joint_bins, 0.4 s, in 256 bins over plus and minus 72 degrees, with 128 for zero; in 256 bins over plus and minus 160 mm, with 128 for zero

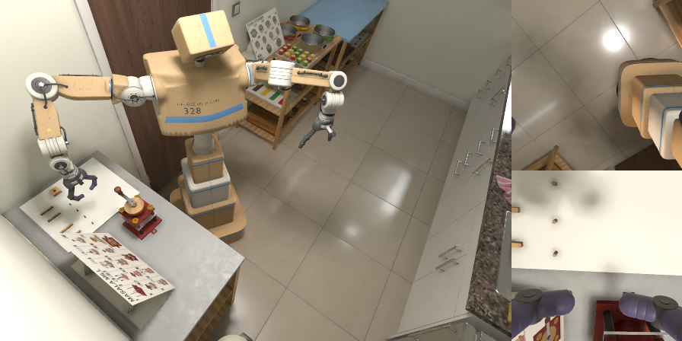R joints 6 109 -47 106 -45 13 -25, 201 -572 177, 2 8 -100, -58 81 5, 31, tips 0 -24 130, 0 24 130. L joints 126 -13 104 92 84 34 -76, 388 415 402, -1 0 -100, 0 -100 0, 126, tips 0 75 146, 0 -74 147. Torso joints 643. Base. Camera 1058 -243 1305, -53 30 -79, 37 92 10

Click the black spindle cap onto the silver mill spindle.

128 128 128 128 128 128 128 62 128 128 128 128 128 128 128 128 128 128 128 128 128 255 128 128 128 128 128 128 128 87 95 145
